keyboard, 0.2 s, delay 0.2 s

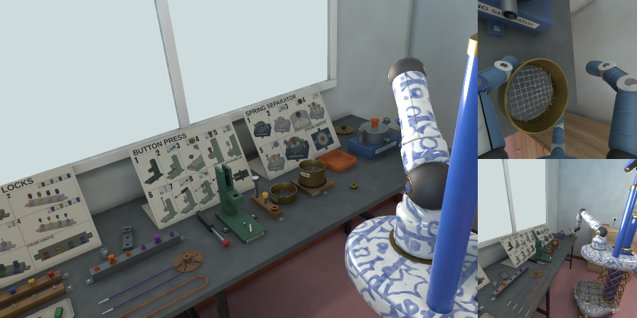R 643 731 1387, 28 58 76, 91 -40 -3, 102, tips 0 -64 146, 44 26 147, -53 33 146. Base. Camera 828, -5 47 88, 99 11 0

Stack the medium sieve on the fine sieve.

> a35 r14 s14 q3 x14
